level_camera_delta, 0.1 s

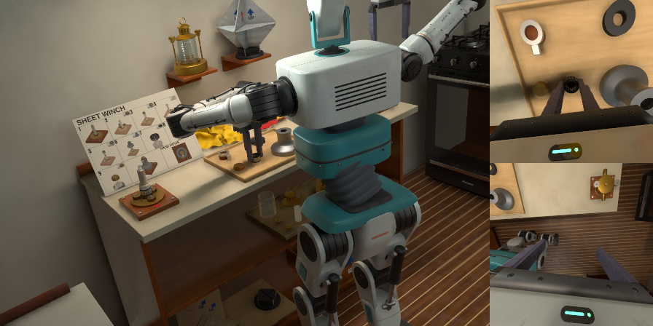R 472 431 1769, 0 100 0, 91 0 41, 128. L -65 770 1638, 0 100 0, 79 0 62, 36. Base. Camera 1648, -6 44 90, 99 13 0

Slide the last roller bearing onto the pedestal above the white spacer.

L498481499500500500464 B500500500
